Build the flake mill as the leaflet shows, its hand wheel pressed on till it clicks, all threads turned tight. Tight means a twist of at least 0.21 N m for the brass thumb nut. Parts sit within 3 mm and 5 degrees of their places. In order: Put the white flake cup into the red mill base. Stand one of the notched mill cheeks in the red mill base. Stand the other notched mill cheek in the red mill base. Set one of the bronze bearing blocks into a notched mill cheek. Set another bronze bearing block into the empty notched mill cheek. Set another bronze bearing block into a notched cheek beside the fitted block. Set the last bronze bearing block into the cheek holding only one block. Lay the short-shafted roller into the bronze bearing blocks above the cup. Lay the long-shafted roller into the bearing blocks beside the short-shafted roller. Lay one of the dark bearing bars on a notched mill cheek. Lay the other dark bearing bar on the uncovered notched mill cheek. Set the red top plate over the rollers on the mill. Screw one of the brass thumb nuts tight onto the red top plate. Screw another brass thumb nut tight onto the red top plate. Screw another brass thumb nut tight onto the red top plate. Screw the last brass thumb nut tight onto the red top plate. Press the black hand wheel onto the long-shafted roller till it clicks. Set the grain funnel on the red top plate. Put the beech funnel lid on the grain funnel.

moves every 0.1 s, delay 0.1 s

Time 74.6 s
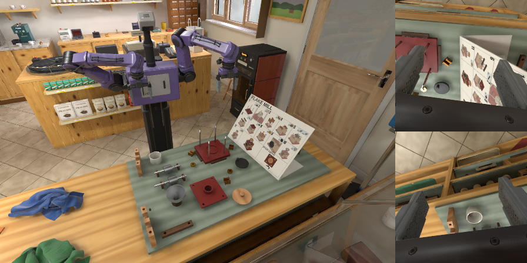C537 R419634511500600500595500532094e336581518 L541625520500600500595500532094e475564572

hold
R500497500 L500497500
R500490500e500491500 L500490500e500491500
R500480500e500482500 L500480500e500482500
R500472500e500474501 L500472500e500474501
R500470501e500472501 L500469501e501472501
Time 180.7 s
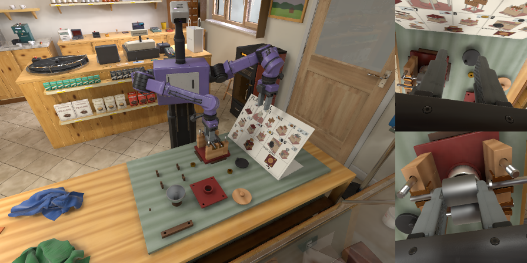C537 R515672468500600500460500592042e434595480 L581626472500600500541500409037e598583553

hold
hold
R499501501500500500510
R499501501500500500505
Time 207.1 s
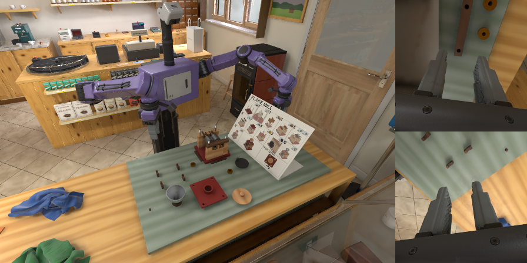C537 R455625414500600500494500400030e382593450 L618661505500600500591500542037e573589574

L501528505
L502548506
L502558505
L501557503
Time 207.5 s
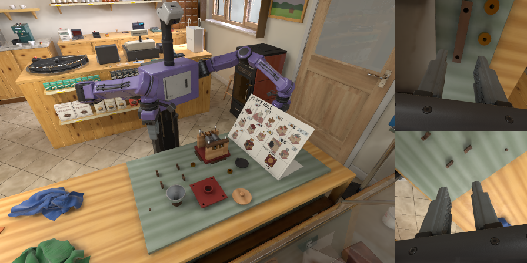C537 R455625414500600500494500400030e382593450 L619670506500600500591500542037e574592574

L500548501e505521494
L499530500e503514497
L499515500e502508498
Le501503500
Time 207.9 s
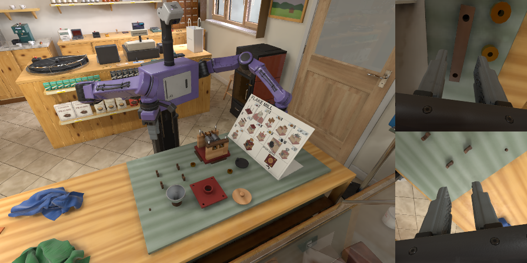C537 R455625414500600500494500400030e382593450 L619685506500600500591500542037e576598571

hold
hold
hold
L501512499
L501524497
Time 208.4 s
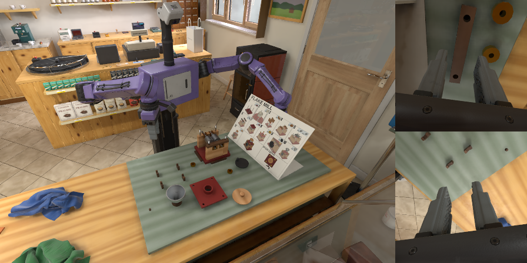C537 R455625414500600500494500400030e382593450 L619686506500600500591500542037e576599571

L500534497
L500534498
L500525499
L500514500
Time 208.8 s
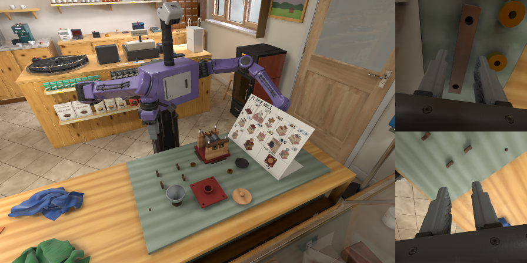C537 R455625414500600500494500400030e382593450 L619695505500600500591500542037e576604568

L500505500
hold
hold
L500500500500500500462
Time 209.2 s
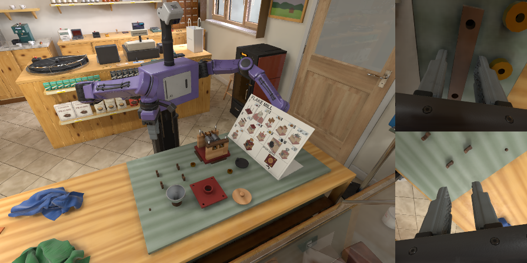C537 R455625414500600500494500400030e382593450 L619698505500600500591500542037e576606567

L500500500
hold
hold
L500498500
L500486500500501500500
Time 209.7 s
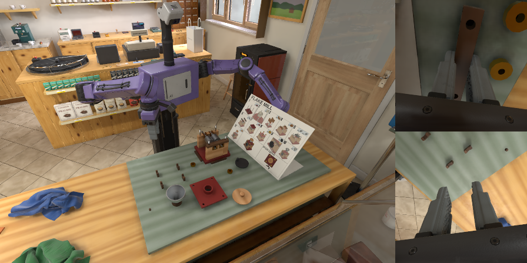C537 R455625414500600500494500400030e382593450 L619698505500600500591500542019e576606567

L500471500500503500500
L499453500500507500500e499478513
L499440500500510500500e498475517
L498432500500513500500
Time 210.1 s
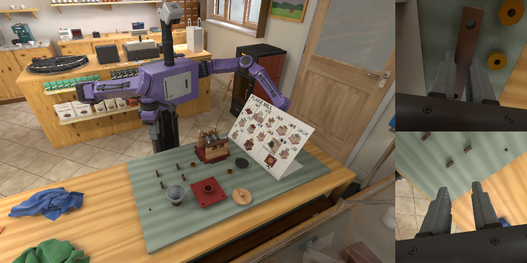C537 R455625414500600500494500400030e382593450 L619691505500600500592500539019e576602569

L498429500501514500500
L497428500501515500500
L495428499501516500500
L493428498500517500500e492477507
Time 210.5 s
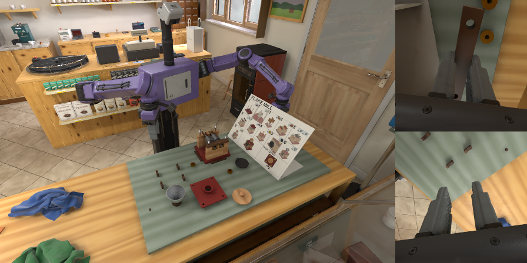C537 R455625414500600500494500400030e382593450 L618669505501600500597500525019e575592574

L491428498500517500500e492479505
L488429498500517501500
L484431497501518501500
L473440494500518500500
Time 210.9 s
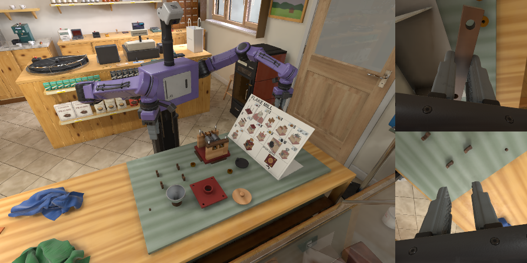C537 R455625414500600500494500400030e382593450 L616645505501600500600499506019e572585577

L460452491500519500500
L446470488500519500500e491482509
L437484486501519500500e492486509
L432495485501519501500
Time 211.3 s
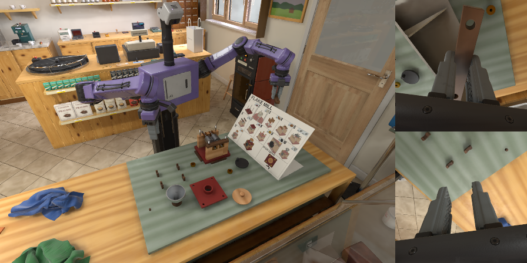C537 R455625414500600500494500400030e382593450 L605628502501600499599499485019e568577578

L431499484500519501500
L430501484500520501500
L429501485500520501500e492491496
L429501485500520501500e492491492
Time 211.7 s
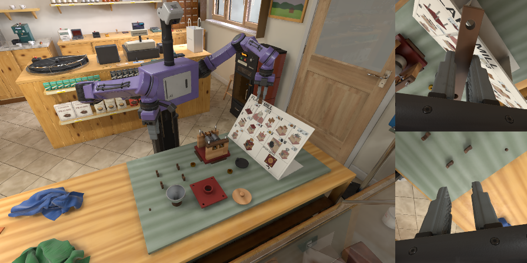C537 R455625414500600500494500400030e382593450 L582626498501600500593499464019e565573580

L429500485500519501500e491492488
L429501484500519501500e489490485
L429501484500518501500e487491481
L429500484500518500500e486491478
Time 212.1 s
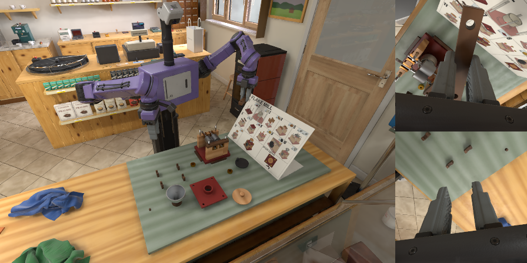C537 R455625414500600500494500400030e382593450 L559626493501600500583500444019e562570577

L429500485500518500500
L429500485500518501500
L431503485500518501500
L437516486499517501500
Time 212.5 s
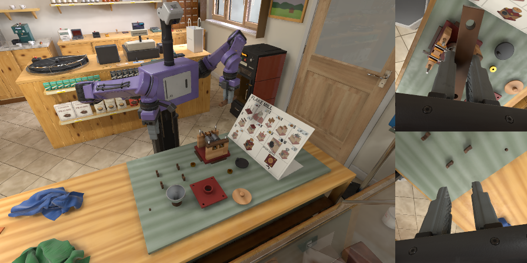C537 R455625414500600500494500400030e382593450 L536627488501600500569500428019e557567569

L446532488499516500500
L460549491499515501500e499516471
L474560494500515501500e506523472
L486566497500514501500e511528475
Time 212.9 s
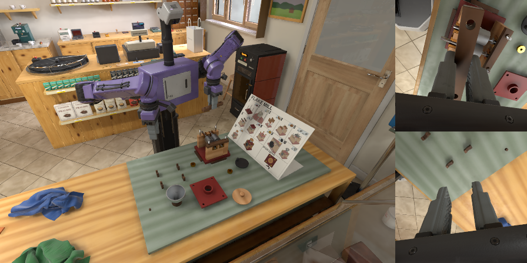C537 R455625414500600500494500400030e382593450 L517635484501600500555499416019e552567559

L493566499500513501500e511528478
L496555500499509500500e509524483
L498541500499505500500
L499523500
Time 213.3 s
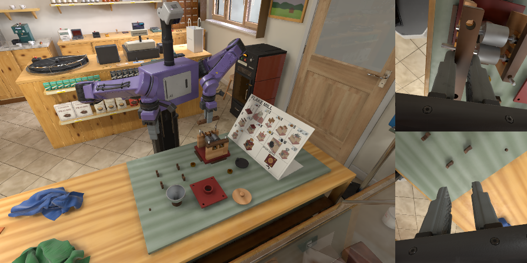C537 R455625414500600500494500400030e382593450 L513655483500600500542500409019e555576551

L500511500
hold
hold
hold
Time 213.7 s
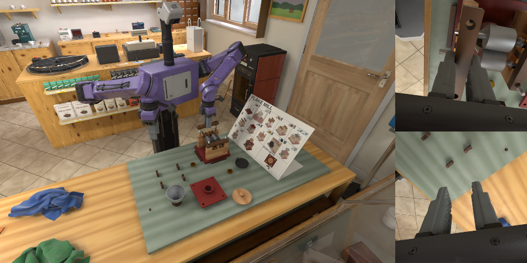C537 R455625414500600500494500400030e382593450 L513661483500600500540500408019e556578550

L501501499
L502503498501499499500
L502507498
L501509499
L501508500
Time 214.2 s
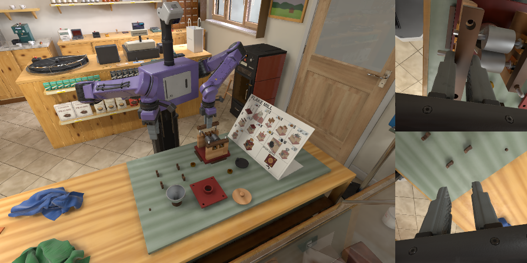C537 R455625414500600500494500400030e382593450 L513662483501600500541500409019e555579549

hold
L500501500
hold
hold
L500507500
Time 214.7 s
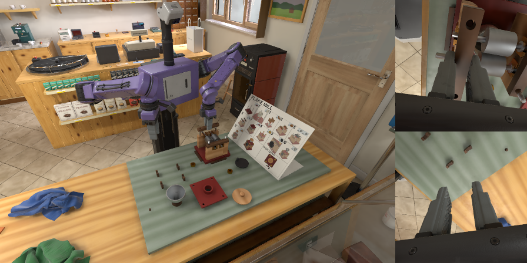C537 R455625414500600500494500400030e382593450 L513664482501600501541500409019e555580548

L500513500
L500513501
hold
hold
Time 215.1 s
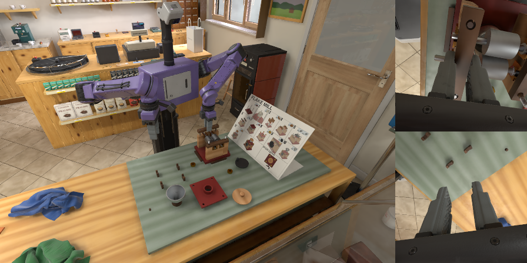C537 R455625414500600500494500400030e382593450 L513667482501600501541500409019e555581547

hold
L500500500
hold
R505505499500500500530 L500504500
R513513497 L500512500
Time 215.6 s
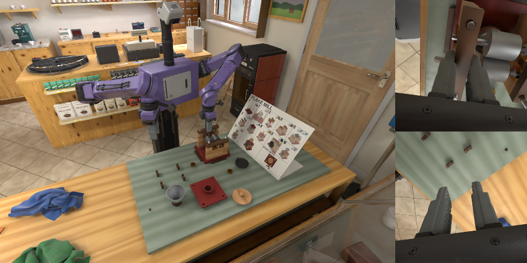C537 R455625414500600500494500400030e382593450 L513668482501600500541500409019e555581547

R525524493 L500516500
R535535490500501500500 L501514500
R543543488 L501508500
R546547487
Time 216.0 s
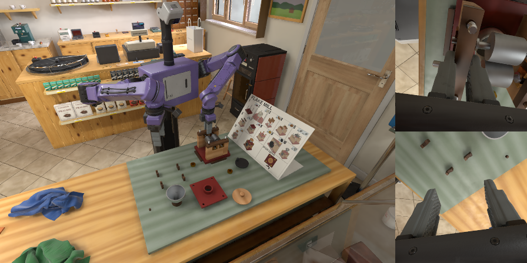C537 R461632412500600500494500400060e387594447 L513672482501600501541500409019e555582546

R547548487500501500500 L500501500500500500511
R547548487
R548548487500501499500 L500494500
R548548487 L500481500e501494507
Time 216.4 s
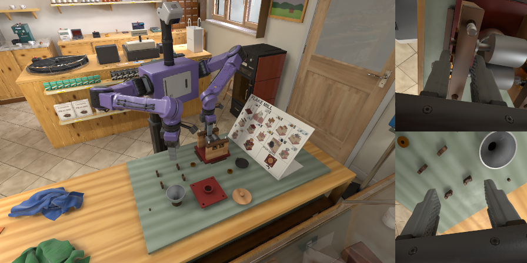C537 R476647407499600500493500400060e401597442 L513673482501600500541500409030e555583546

R548548487499502499500 L506465503e504488516
R548548487 L515453509e508483527
R548547487 L527449516e513481537
R548547487 L537451522e517484544
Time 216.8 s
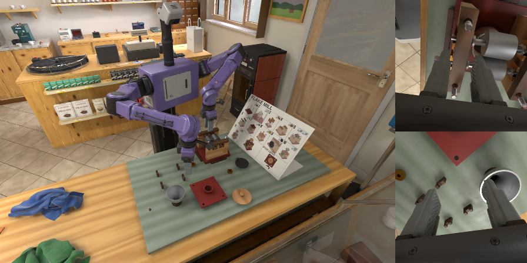C537 R492663403499600501491501400060e417603440 L515664483501600500541500409030e556580550

R544544489 L545457526e520490549
R537538490499501499500 L551464529
R527527493 L554469531
R515514495 L555471532
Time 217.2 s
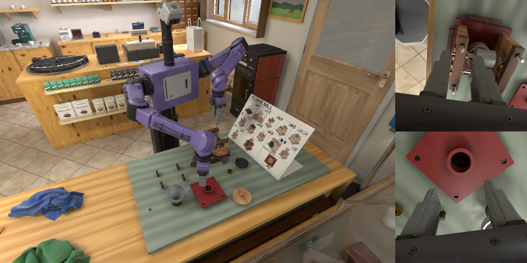C537 R506677399499600501490500400060e435612442 L528649490501600500541499409030e562575565

R506505498 L555472533
R501501499 L555474533e514509548
R500500500500500500500 L556474533500500500500
L557475532
